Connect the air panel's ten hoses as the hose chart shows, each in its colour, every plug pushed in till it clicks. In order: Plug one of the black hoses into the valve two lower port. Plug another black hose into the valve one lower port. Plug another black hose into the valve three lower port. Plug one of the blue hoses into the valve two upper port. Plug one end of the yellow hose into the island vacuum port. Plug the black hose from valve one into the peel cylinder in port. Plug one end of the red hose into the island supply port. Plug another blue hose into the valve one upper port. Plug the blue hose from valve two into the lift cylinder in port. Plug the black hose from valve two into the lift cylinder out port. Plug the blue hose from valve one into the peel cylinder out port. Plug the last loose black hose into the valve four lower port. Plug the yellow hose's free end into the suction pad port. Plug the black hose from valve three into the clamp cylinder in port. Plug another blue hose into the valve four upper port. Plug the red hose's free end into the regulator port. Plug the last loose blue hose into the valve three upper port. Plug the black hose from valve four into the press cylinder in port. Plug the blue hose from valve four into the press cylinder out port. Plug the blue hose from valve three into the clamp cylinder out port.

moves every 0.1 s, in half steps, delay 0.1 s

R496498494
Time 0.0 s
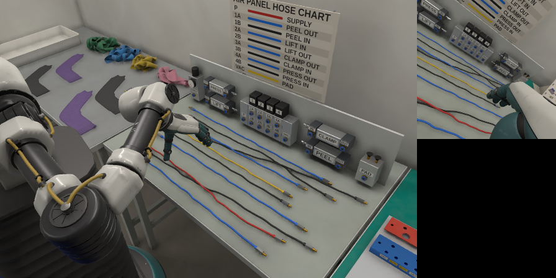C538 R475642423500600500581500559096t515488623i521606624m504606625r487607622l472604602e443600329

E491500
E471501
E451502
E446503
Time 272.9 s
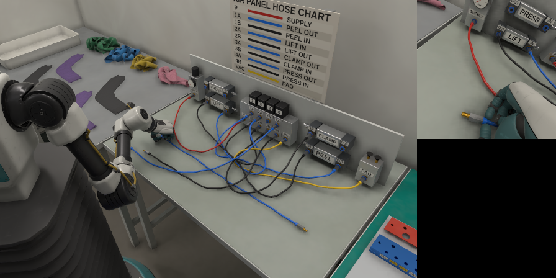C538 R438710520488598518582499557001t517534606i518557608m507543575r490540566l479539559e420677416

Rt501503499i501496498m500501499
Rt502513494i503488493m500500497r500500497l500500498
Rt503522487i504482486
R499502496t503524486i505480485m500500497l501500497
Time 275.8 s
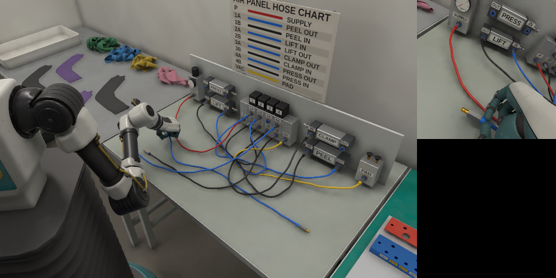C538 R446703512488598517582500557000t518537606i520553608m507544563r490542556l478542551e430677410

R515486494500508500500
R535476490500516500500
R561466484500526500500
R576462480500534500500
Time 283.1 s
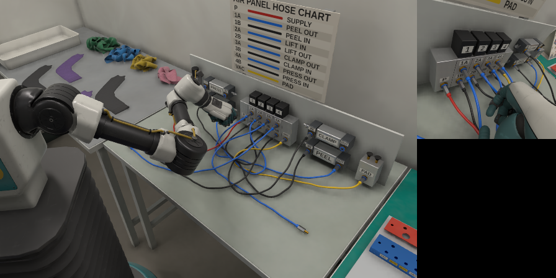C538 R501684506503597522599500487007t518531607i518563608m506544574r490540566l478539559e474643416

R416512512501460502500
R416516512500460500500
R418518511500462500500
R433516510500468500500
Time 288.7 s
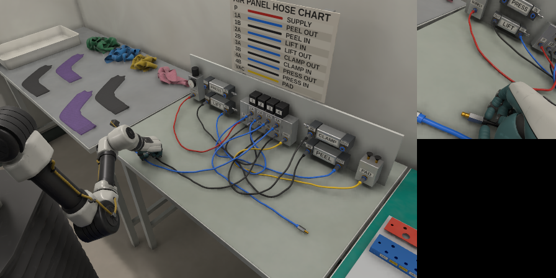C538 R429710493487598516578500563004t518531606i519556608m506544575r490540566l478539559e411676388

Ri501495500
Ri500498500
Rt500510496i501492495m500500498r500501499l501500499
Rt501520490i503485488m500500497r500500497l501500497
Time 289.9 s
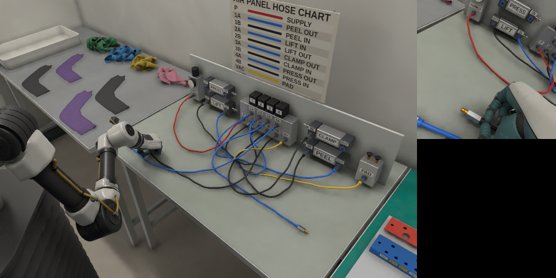C538 R429706493487598516578500563000t518536606i519551608m506544567r490540560l479539554e412675389

Rt501513493i503488492m500500497l500501498
Rm500500497
R497500499m500501498r499501499l500501499
hold
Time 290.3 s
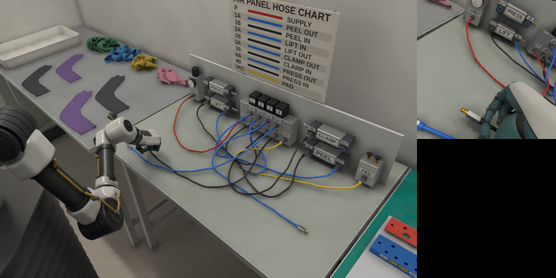C538 R429703493487598516578500563000t518535607i519551608m507544563r490541557l479540551e413675389

hold
Rr500502499l500501500
hold
R497502497
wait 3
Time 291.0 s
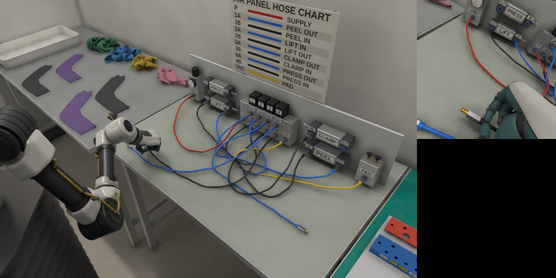C538 R429703493487598516578500563000t518535607i519551608m507545563r490543556l478542551e413675389

B502500500
B509499500
B519498500
B529498500
B537497501
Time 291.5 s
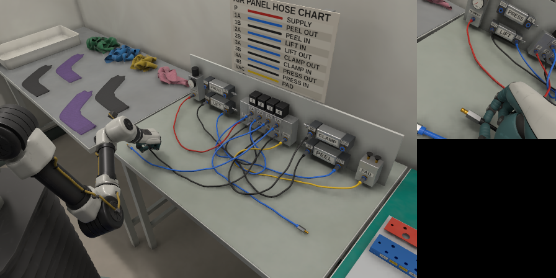C538 R429702496487598517578500563000t518535607i519551608m507545563r490543556l478542551e413675393

B543496501
R497500499 B545496500
B546497500
B544497501
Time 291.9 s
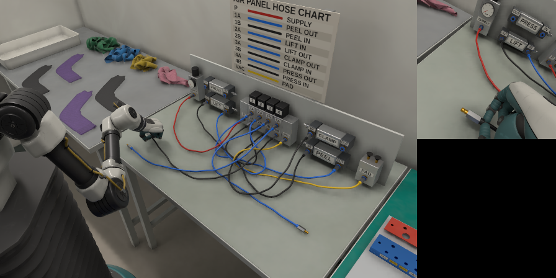C538 R429703515487598516578500563000t518535607i519551608m507545563r490543556l478542551e414675411

B539497501
B534497500
B526497500
B516498500
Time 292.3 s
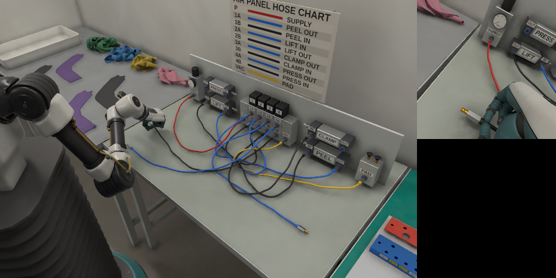C538 R429703532487598516578500563000t518535607i519551608m507545563r490543556l478542551e416674427

hold
hold
hold
hold
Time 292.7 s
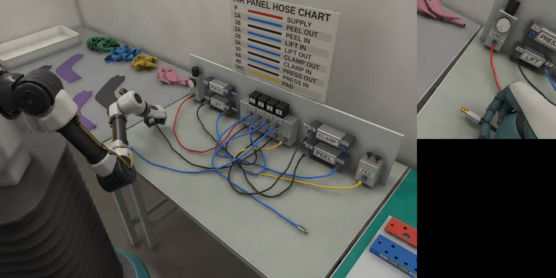C538 R429703535487598516578500563000t518535607i519551608m507545563r490543556l478542551e416674431

hold
hold
hold
R510490498500508500500
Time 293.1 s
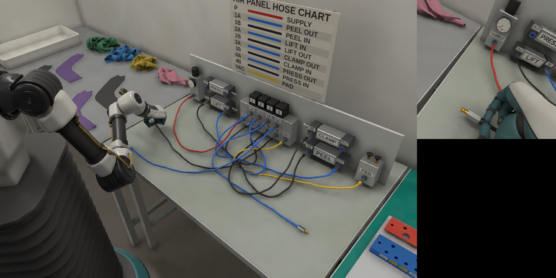C538 R429703536487598516578500563000t518535607i519551608m507545563r490543556l478542551e416674432

R523480497500516500500
R540472497502526499500
R550472495502534499500
R556474495500538500500
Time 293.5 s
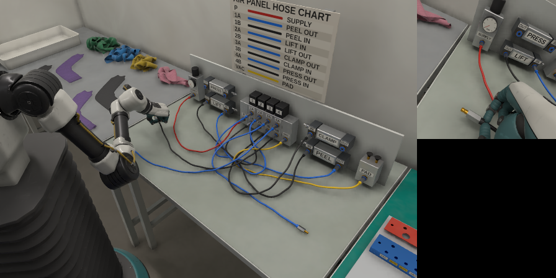C538 R435700536489598518586500552000t518535607i519551608m507545563r490543556l478542551e418673433

R554474495500538500500
R555476497500538500500
R557478496502538499500
R556476495502538499500
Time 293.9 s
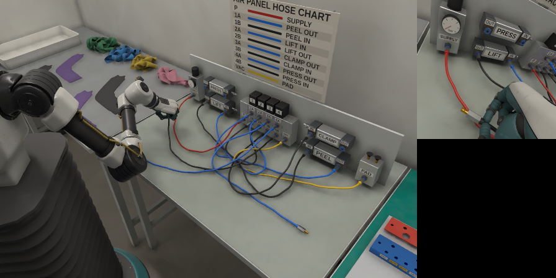C538 R447695536494598521596500527000t518535607i519551608m507545563r490543556l478542551e424669438

R554476495500538500500
R555476497500540500500
R555478497500538500500
R554476495501538497500
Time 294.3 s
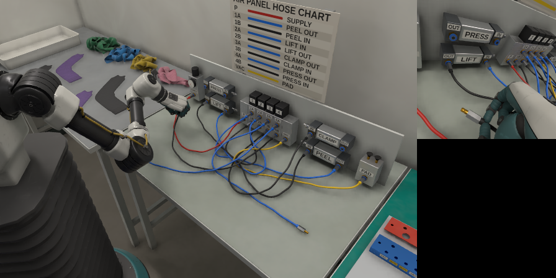C538 R459691535500597522600500499000t518535607i519551608m507545563r490543556l478542551e429665444

R554476495501538497500
R556476495502538499500
R556476495500538500500
R556476495500538500500
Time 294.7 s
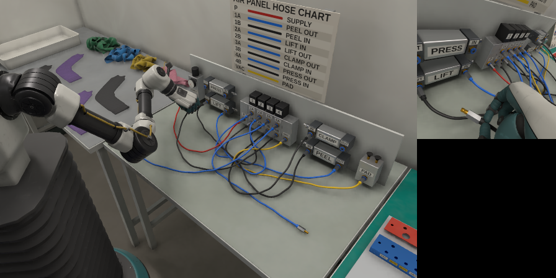C538 R471687535506597522596500472000t518535607i519551608m507545563r490543556l478542551e432661451

R552476496501538497500
R554476495501538497500
R555476497501538497500t501514492i503486490
R556482501502536499500t501513493i503487491
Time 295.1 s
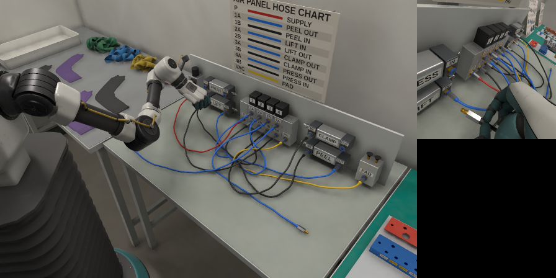C538 R483683535512597520585500448000t518535607i519551608m507545563r490543556l478542551e434657460

R552492507502530499500
R544498508500522500500
R529502508499514498500t501516491i503485489
R514500503t502518489i504483487
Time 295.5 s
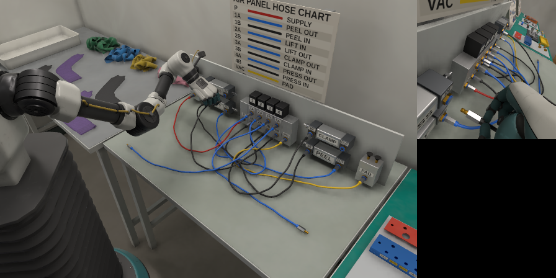C538 R494682537516597518573500432000t518535607i519551608m507545563r490543556l478542551e433650471

R502498499t502517490i504484488
Rt501513493i503488491m500500499l500501499
hold
hold
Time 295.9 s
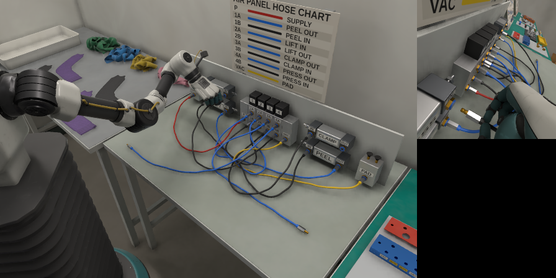C538 R495682537517597517572500431000t518535607i519551608m507545562r490543556l478542551e432649474

hold
hold
R498494494
hold
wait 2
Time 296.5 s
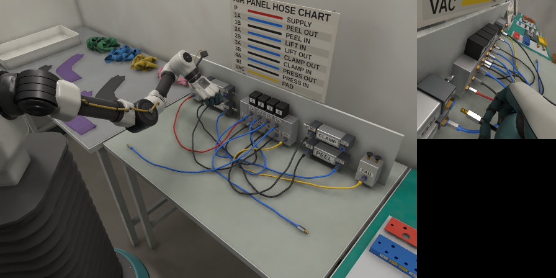C538 R495682537517597517572500431000t518535606i519551608m507545562r490543556l478543550e432649474

R502494499
R505492502
R504494505
R503496503
R503496503
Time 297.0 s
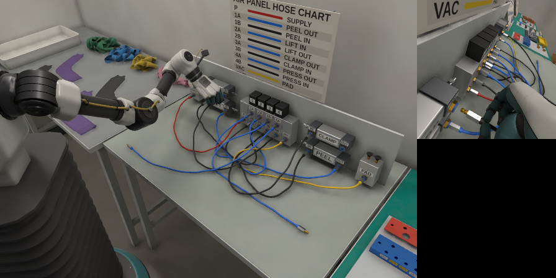C538 R496682538517597517572500431000t518535606i519551608m507545562r490543556l478543550e432648475

R505496502
R504496500
R503496501
R502496499
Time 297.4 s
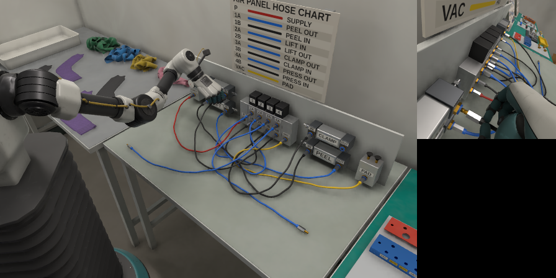C538 R498682540517597517572500431000t518535606i519551608m507545562r490543556l478543550e431646478

hold
Rt501515492i503485489m500500501l501499501
Rt502518490i504483487
Rt502520488i504481485
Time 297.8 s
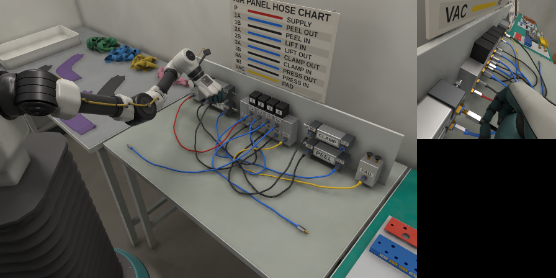C538 R498682541517597517572500431000t518535606i519551609m507545562r490543556l478542550e431646478

R502496499t503523485i505479482
R510496503503502501500t503525483i506477479
R514496507
R517494510
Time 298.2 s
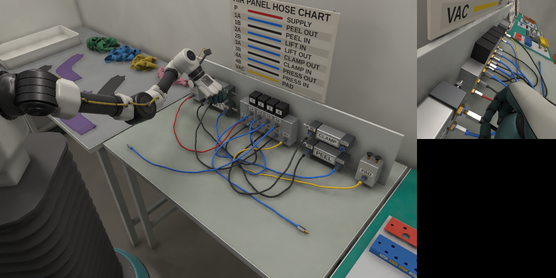C538 R499682541517597517572500431000t518536606i519551608m507545563r490543556l478542551e430645480

R515494511
R511492506
hold
hold
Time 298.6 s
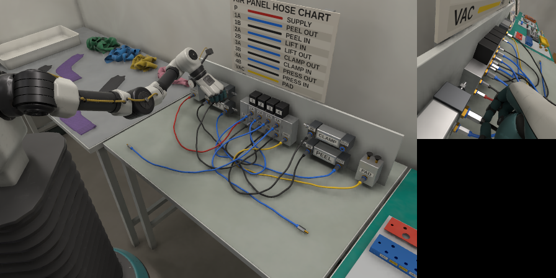C538 R500682542516597517572500430000t517536606i519551609m507545563r490543556l478542551e430642483

R506494500t503522485i505479482m500500501r500500501
R500494494t502512493i503491491m500500502r500498503l501499503
R498494494t500499500i499506498m500499506r500497506l501498507
R498492494t500495500i499511499m500499510r500498508l500499505
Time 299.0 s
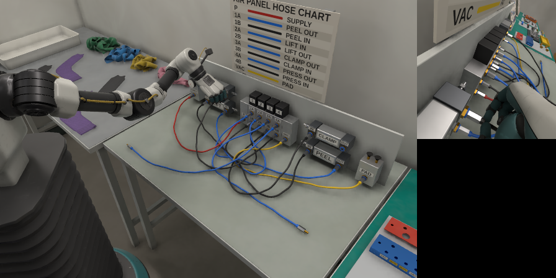C538 R500682542517597518572501431000t518536606i519551609m507545563r490542557l478541552e430643481

R497486493t500494501i499511500l500499503
R493482488498500501500t500494501i499508501r500500504l500500502
R482476481500496500500t500498500i499502500m499500502
R468474474500492500500l500500502
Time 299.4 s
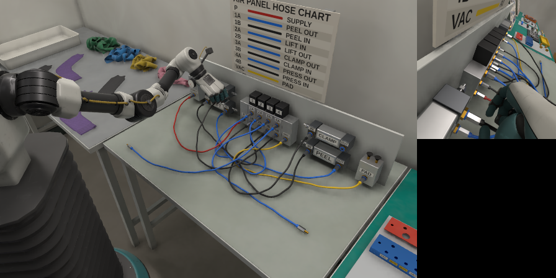C538 R500681542516597518572500431007t517531607i518563608m507544573r490540565l479540557e431644480

R455474464500486500500i500499500m500500501r500500501
R444476458500480500500t500501500
R433484452500474500500
R424494446498468501500
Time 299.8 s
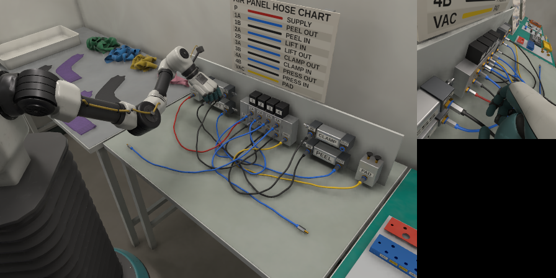C538 R492676536515597519578500438008t517531606i518563608m506544574r490540566l478540559e435650468

R417504443499464503500
R412512443499462503500
R411524441499462503500
R411534441499462503500
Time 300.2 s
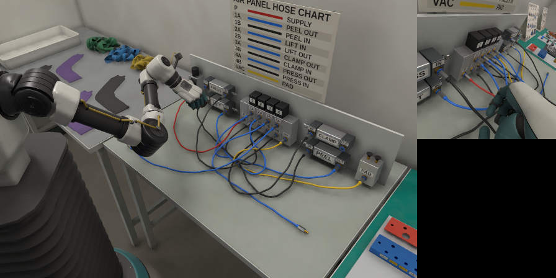C538 R475677526511597522591500459007t517531607i518563608m507544574r490540566l478540559e443653446

R411540441499462503500
R414542442498462501500
R415542444498462501500
R413544445499462503500
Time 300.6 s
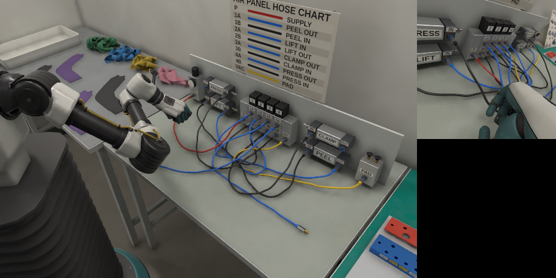C538 R457685514504597523599499484007t517531607i518563608m507544574r490540566l478540559e446653428

R421538450499466503500
R439530460498474501500
R459520473500482500500
R481508486
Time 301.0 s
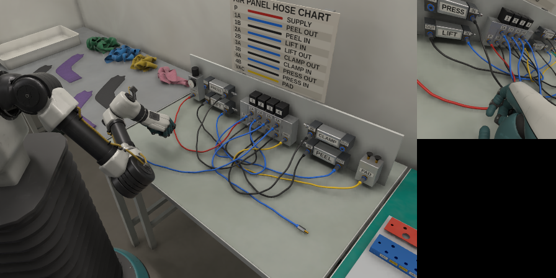C538 R441693505498597522600500508007t517531607i518563608m507544574r490540566l478540559e434662413

hold
R499498498
hold
B500500501
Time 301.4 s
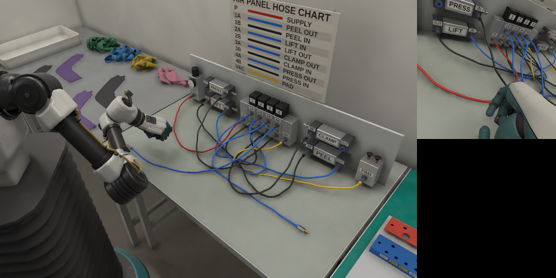C538 R439695503497597522599500512007t517531607i518563608m507544574r490540566l478540559e431663410

B501500510
B501500526
B501500541
R498498501 B501500546
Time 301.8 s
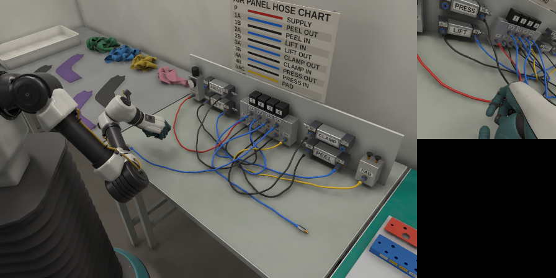C538 R436695506496597523599500515007t517531607i518563608m507544574r490540566l478540559e431663414

B501500540
B501499523
hold
hold
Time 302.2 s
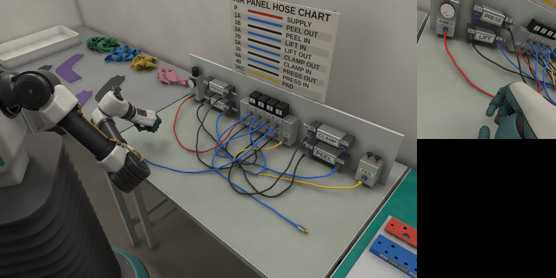C538 R426695517494597522597500525007t517531607i518563608m507544574r490540566l478540559e430664424

hold
hold
hold
hold
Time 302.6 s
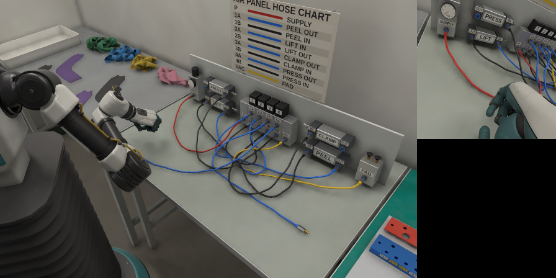C538 R427695517494597522597500525007t517531607i518563608m507544574r490540566l478540559e431664425

R485502491500494500500
R470506481500488500500
R453512466498478499500
R442516457498474499500
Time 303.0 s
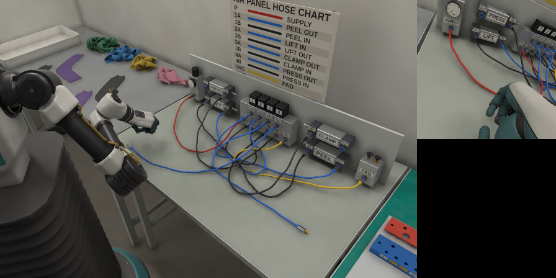C538 R423696514493597521595500531007t517531607i518563608m507544574r490540566l478540559e428665422

R439520453498472499500
R444524458500474500500
R457526469500480500500
R472522480500486500500
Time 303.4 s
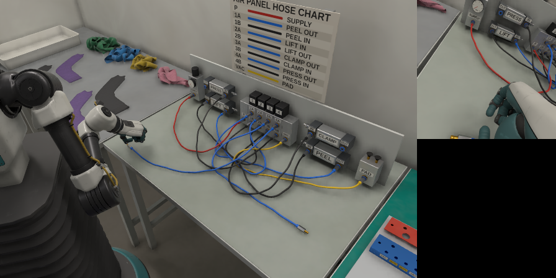C538 R412700505490598519588500548007t517531607i518563608m507544574r490540566l478540559e411670407

R485512489
R493504498
hold
hold
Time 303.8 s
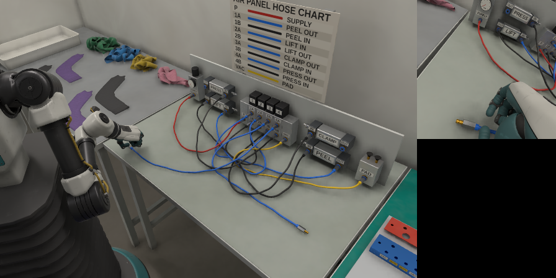C538 R409703503489598518585500552007t517531607i518563608m507544574r490540566l478540559e404669402

hold
hold
hold
R497500505
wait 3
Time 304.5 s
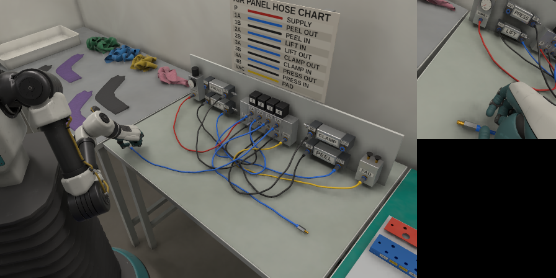C538 R409703503489598518585500552007t517531607i518563608m507544574r490540566l478540559e404670403

R496520499500498498500
R493540498
R494540499
R496526501
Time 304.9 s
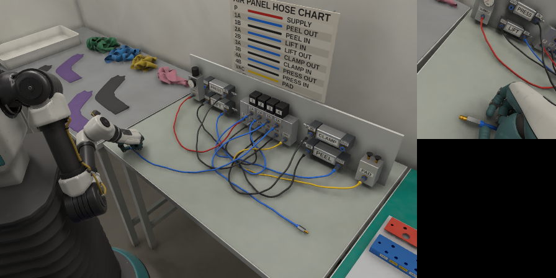C538 R409709503490598518585500553007t517531607i518563608m507544574r490540566l478540559e402670402

R499512502
R498506500498500500500
hold
Rt500504500i500495500
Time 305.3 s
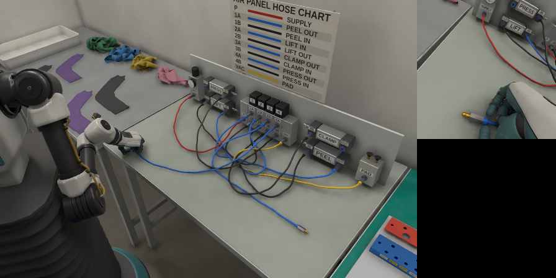C538 R409711503489598518585500553007t517531606i518563608m507544574r490540566l478540559e402670401

hold
hold
Ri501495500
hold
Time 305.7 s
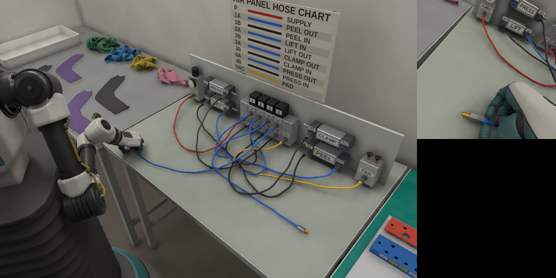C538 R409711503489598518585500553003t518533606i518560608m507544574r490540566l478540559e402670401

Rt500503500i501495500
Rt500498500i500495500
Rt500502499i500497498
Rt501512494i502489493m500500497r500500497l501500499
Rt503521488i504483487l501500497
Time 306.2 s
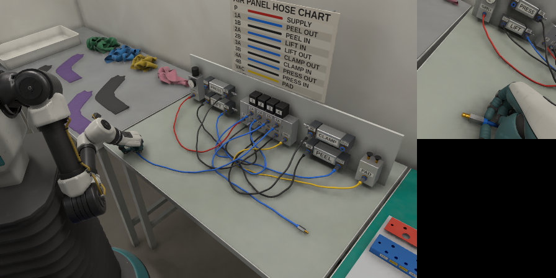C538 R409711503490598518585499553001t517533606i519556607m507544574r490540566l478540559e402670402

R498502499t503523486i504480486m500500497r500500497
R500494500t503523486m500500497r500500497
R500486502m500500497r500500497l500500498
R499474502t503520487i504481487m500500497l500500498
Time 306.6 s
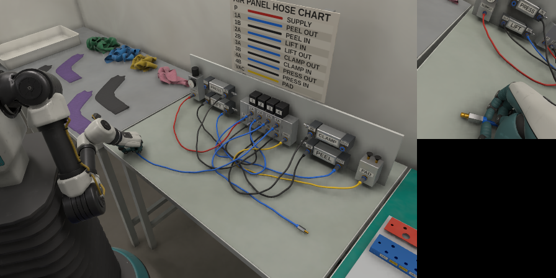C538 R409711503489598517585500553000t518537605i519553606m507544571r490540563l479540556e402670401

R496466501t502517490i503484490m500500497r500500497l500501498
R496462501t501513493i502487493m500500497l500501498
R496464501t501511495i502490495m500500497r500501497l500501498
R499476502t501511494i502489494m500500497r500501497l500501498
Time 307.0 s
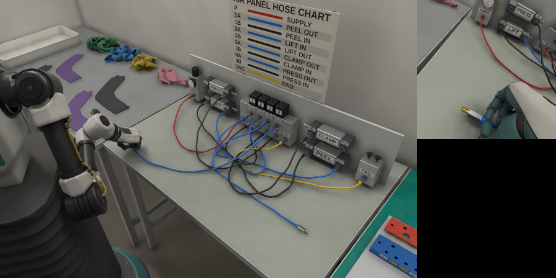C538 R409705503489598517585500553000t518538606i519553607m507544567r490540559l479540554e403670402

Rm500500497l500501498
hold
R496498501t501512493m500501499r499501499
hold
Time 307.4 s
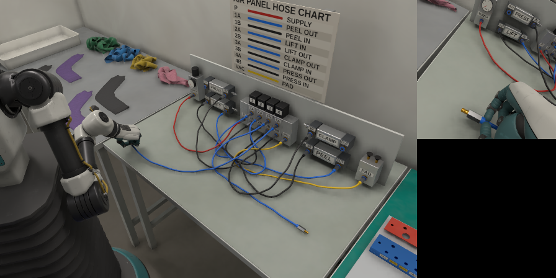C538 R409702503489598517585500553000t518537606i519553608m507544563r490541557l478542551e404670403

hold
R508492508505506503500r500502499
R519486520510514506500
R532478531514522507500
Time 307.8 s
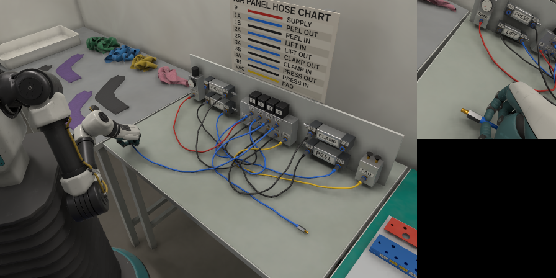C538 R409702503489598519586500552000t518537606i519553608m507545563r490542556l478542551e405670403

R543472539518526508500
R548470544518530508500
R550470545518534506500
R553470549513536503500
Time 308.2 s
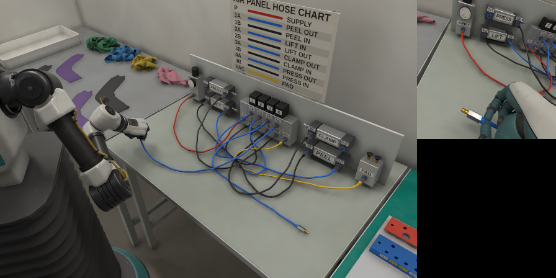C538 R418697511488594532593500536000t518537606i519553608m507545563r490543556l478542551e422665410

R556468552509536502500
R557464556504538499500t502513492i503487492
R559464555502540500500t501512493i502489493
R559464554502540500500t502513492i503488492
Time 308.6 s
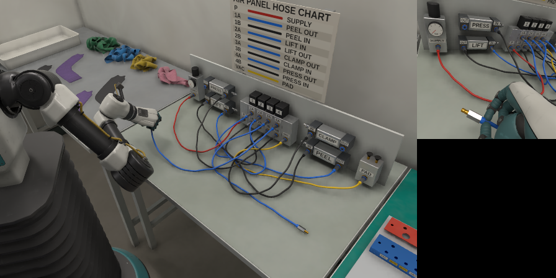C538 R430691522495591541599500511000t518537606i519553608m507545563r490543556l478542551e434661425

R559464554500538498500t502516491i503485491
R559464554500538498500t502515491i503486491
R559464554500538500500t501512493i502489493m500500499
R559466554500540498500
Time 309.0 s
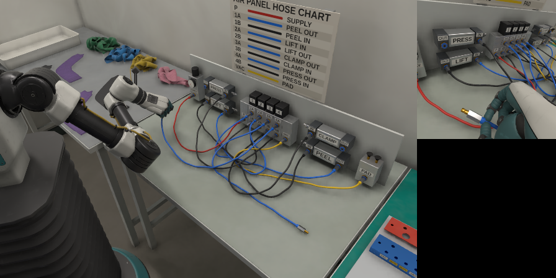C538 R443684533507591541598500483000t517537607i519553608m507545563r490543556l478542551e436660443

R559470554500540498500i502489493
R557478554496538501500t502515491i502486491
R556486552492536502500t502518489i502484489m500500501
R553494549489534505500t502520487i503482487
